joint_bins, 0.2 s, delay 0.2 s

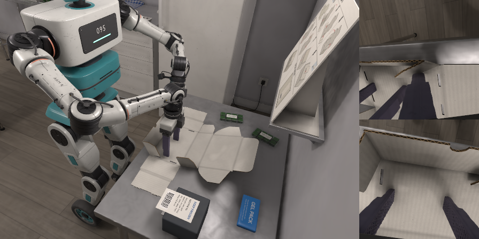R joints 71 18 -86 83 72 -86 62, 478 -59 15, 0 0 -100, -4 100 0, 89. L joints 50 37 -65 109 66 -73 65, 429 48 39, 11 -41 -90, -2 91 -42, 0. Torso joints 394. Base. Camera 770 -697 741, -29 71 -64, 91 42 5

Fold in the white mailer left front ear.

128 128 128 129 128 128 129 179 136 125 134 96 145 124 98 0 128 128 128 128
